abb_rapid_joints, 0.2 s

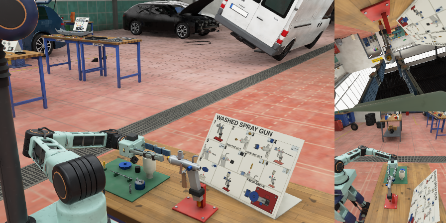R joints -79 93 -74 82 -2 85 109, 475 79 179, 2 -100 1, 100 2 5, 34. Torso joints 390. Base. Camera -471 -679 743, 75 58 -31, 61 -79 0
MoveAbsJ [-78.9,92.6,-74.1,82.2,-1.7,85.4,108.9], vmax, fine, tool0;
g_MoveTo 34.4;
Set_torso [389.7];
Set_base [0.0,0.0,0.0];

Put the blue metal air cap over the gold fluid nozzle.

MoveAbsJ [-78.0,89.3,-71.6,78.8,-3.7,88.5,100.9], vmax, fine, tool0;
